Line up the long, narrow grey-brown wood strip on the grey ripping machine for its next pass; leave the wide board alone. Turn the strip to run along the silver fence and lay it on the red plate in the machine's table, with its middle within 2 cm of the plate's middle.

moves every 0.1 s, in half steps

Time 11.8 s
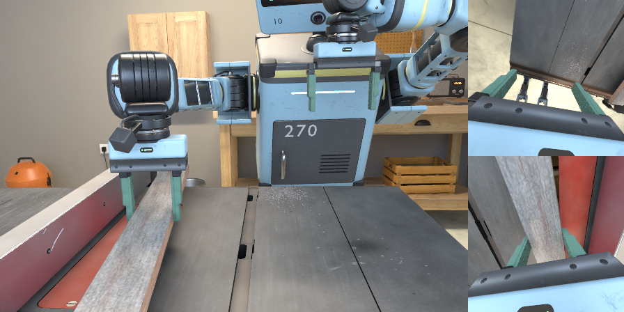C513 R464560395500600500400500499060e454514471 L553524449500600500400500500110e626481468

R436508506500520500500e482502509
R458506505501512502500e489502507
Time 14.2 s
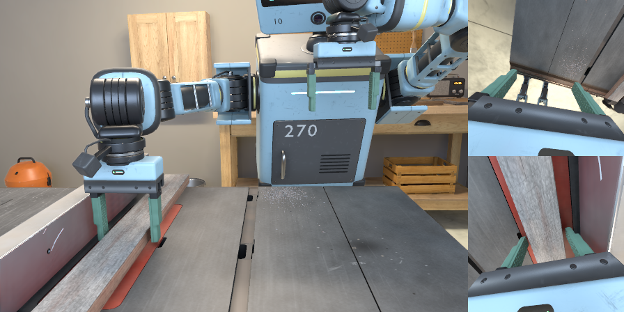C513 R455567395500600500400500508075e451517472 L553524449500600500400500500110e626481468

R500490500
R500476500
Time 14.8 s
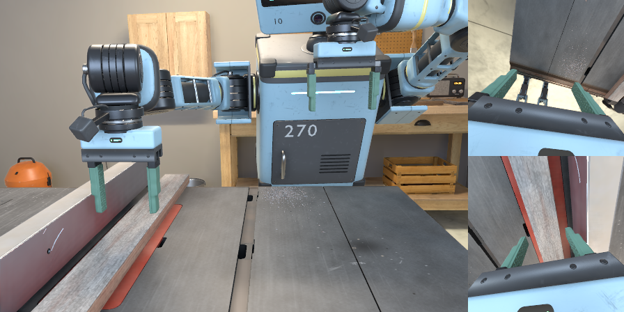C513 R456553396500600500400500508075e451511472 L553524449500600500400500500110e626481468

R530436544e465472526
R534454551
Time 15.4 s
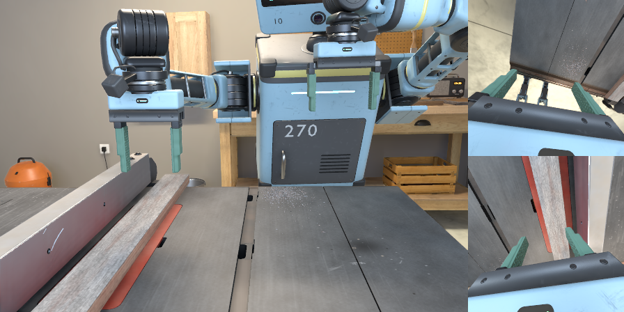C513 R463542407500600500400500508075e443508479 L553524449500600500400500500110e626481468

hold
hold
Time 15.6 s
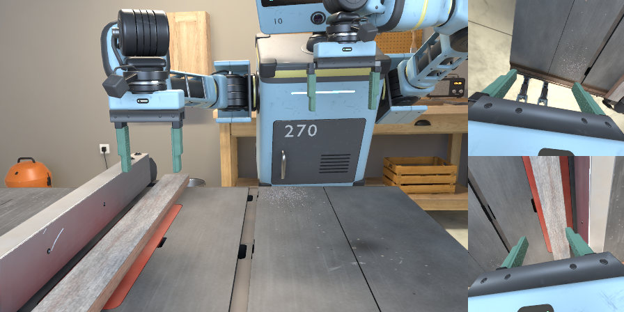C513 R464542407500600500400500508075e443508478 L553524449500600500400500500110e626481468

hold
hold
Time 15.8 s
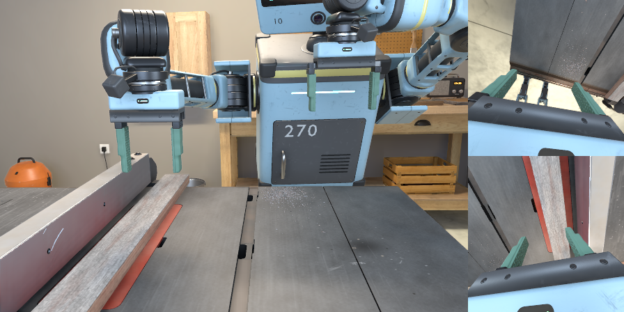C513 R464542407500600500400500508075e443508478 L553524449500600500400500500110e626481468

hold
hold
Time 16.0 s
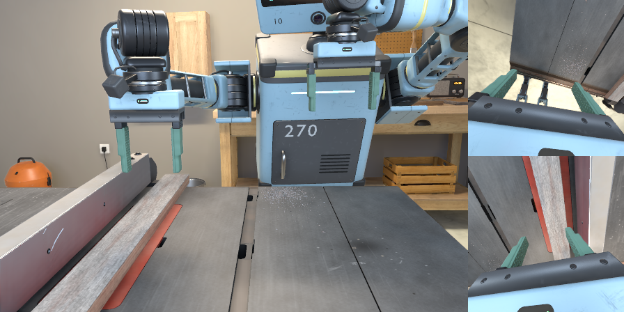C513 R464542407500600500400500508075e443508478 L553524449500600500400500500110e626481468

hold
hold
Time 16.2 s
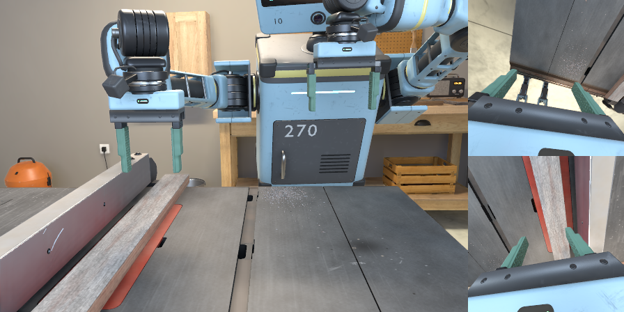C513 R464542407500600500400500508075e443508478 L553524449500600500400500500110e626481468

done
